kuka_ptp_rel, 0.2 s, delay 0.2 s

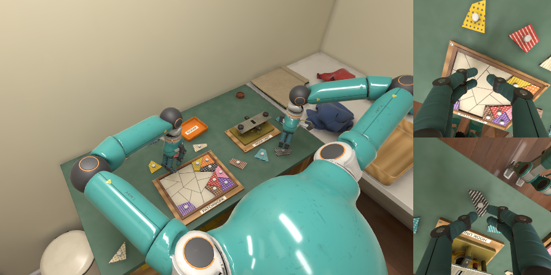R joints 88 115 -69 134 -78 71 100, 345 -359 66, -2 5 -100, -54 84 5, 15, tips 0 -17 145, 12 16 146, -12 16 147. L joints 120 51 -85 100 -82 84 5, 493 72 72, -2 5 -100, 35 -94 -5, 16, tips 0 17 145, 12 -16 147, -12 -16 146. Torso joints 375. Base. Camera -82 312 882, 57 -38 -73, -56 -83 -1

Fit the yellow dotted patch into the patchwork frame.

R: PTP_REL {A1 -0.03, A2 -0.01, A3 -0.04, A4 -0.08, A5 -0.01, A6 -0.02, A7 -0.09}
R: GRIP(15.7)
L: PTP_REL {A1 -0.02, A2 -0.04, A3 -0.01, A4 -0.11, A5 0.01, A6 0.00, A7 -0.07}
L: GRIP(15.7)
